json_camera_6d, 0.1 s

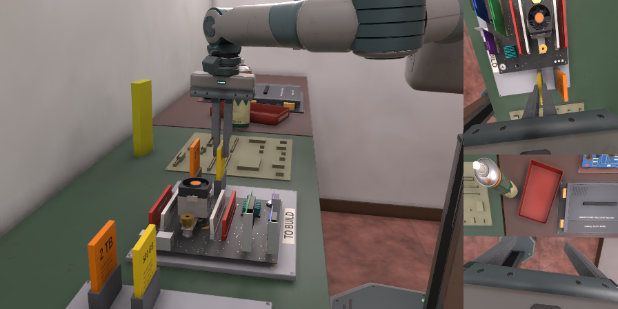R 244 -395 1593, -3 94 33, 27 -30 91, 128. L -23 -8 958, -4 95 32, -99 -8 12, 8. Base. Camera 411, 3 -94 -33
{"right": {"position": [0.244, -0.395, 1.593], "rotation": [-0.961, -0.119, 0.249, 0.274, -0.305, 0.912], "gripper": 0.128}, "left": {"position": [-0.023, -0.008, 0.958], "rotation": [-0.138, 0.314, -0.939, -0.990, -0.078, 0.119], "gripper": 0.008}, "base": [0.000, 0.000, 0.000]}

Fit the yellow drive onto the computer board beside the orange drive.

{"right": {"position": [0.243, -0.394, 1.592], "rotation": [-0.961, -0.117, 0.249, 0.274, -0.306, 0.912], "gripper": 0.128}, "left": {"position": [-0.022, 0.001, 0.962], "rotation": [-0.139, 0.316, -0.939, -0.990, -0.075, 0.121], "gripper": 0.000}, "base": [0.000, 0.000, 0.000]}
